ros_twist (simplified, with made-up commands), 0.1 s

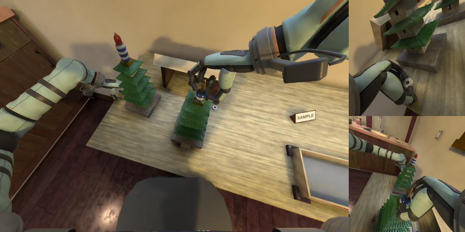R 382 -58 241, -25 30 -92, 72 70 3, 15, tips 14 19 91, 14 58 92, 5 37 56. L 553 236 -1, -21 -14 -97, -56 83 0, 12, tips 14 -21 90, 15 -55 92, 6 -37 63. Base. Head 0 46. Camera 217 0 453, 46 0 -89, 0 -100 0

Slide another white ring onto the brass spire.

right_twist: {linear: {x: 0.001, y: -0.003, z: 0.003}, angular: {x: 0.00, y: 0.00, z: 0.00}}
right_gripper: {position: 0.019}
right_thumb: {thumb_x: 0.000, thumb_y: 0.000, thumb_z: 0.000}
right_index: {index_x: 0.000, index_y: 0.000, index_z: 0.000}
right_middle: {middle_x: 0.000, middle_y: 0.000, middle_z: 0.020}
left_twist: {linear: {x: 0.000, y: 0.000, z: 0.000}, angular: {x: 0.00, y: 0.00, z: 0.00}}
left_gripper: {position: 0.012}
left_thumb: {thumb_x: 0.000, thumb_y: 0.000, thumb_z: 0.000}
left_index: {index_x: -0.001, index_y: 0.021, index_z: -0.013}
left_middle: {middle_x: 0.000, middle_y: 0.000, middle_z: 0.000}
cmd_vel: {linear: {x: 0.000, y: 0.000}, angular: {z: 0.00}}
head: {pan: 0.00, tilt: 0.00}
